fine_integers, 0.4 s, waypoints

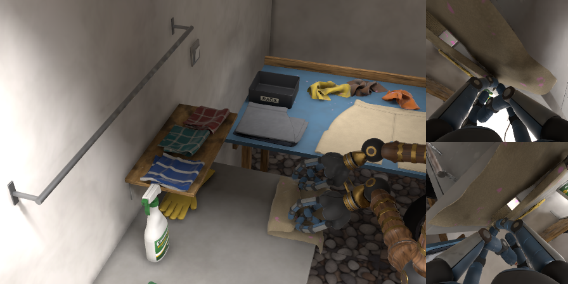R 448 -275 950, 77 12 -63, 62 10 78, 0, tips 0 34 121, 9 0 179, 0 42 179, -10 2 178. L 422 -79 942, 77 13 -63, -62 -10 -78, 0, tips 0 -35 121, 8 0 177, 0 -42 179, -10 0 178. Base. Camera 279 1205 2206, 27 -76 -59, -95 -32 -1
44806,-27516,95008,15743,18381,8761,0,0,3422,12092,905,17,17884,4,4226,17897,-1022,176,17806,42153,-7940,94161,-17939,15333,-7285,0,0,-3455,12119,840,-47,17734,-39,-4218,17915,-1019,7,17758,0,0,0

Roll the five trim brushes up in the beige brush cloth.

44800,-27591,94623,15745,18383,8758,0,0,3396,12129,-244,27,17212,4,4268,17928,-307,43,17352,43112,-7712,94271,-17940,15332,-7283,0,0,-3431,12119,367,-15,17455,-38,-4254,17926,-330,13,17456,1,-1,0
